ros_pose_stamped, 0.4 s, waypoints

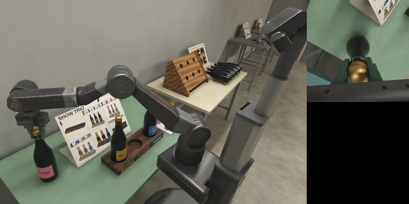R 505 558 994, 0 0 -100, -69 -72 0, 34. Base. Camera -273 687 1609, 57 -63 -52, -70 -71 9
pose: {position: {x: 0.5055, y: 0.5576, z: 0.9940}, orientation: {x: 0.927, y: -0.375, z: 0.002, w: 0.000}}
gripper: {position: 0.0337}
base: {forward: 0.0000, left: 0.0000, turn_left: 0.000}

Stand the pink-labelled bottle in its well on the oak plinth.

pose: {position: {x: 0.5057, y: 0.5579, z: 1.0070}, orientation: {x: 0.927, y: -0.375, z: 0.000, w: 0.001}}
gripper: {position: 0.0000}
base: {forward: -0.0001, left: -0.0001, turn_left: 0.000}
